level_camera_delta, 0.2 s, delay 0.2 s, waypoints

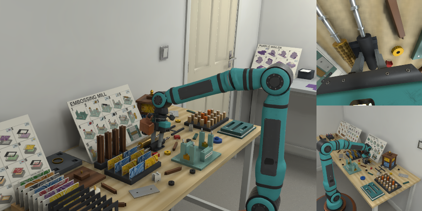R 5 732 1622, -12 98 -17, 81 0 -58, 31. Base. Camera 756, 1 31 95, 100 -2 0

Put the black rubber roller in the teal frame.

R525465486499501500490 B500499500
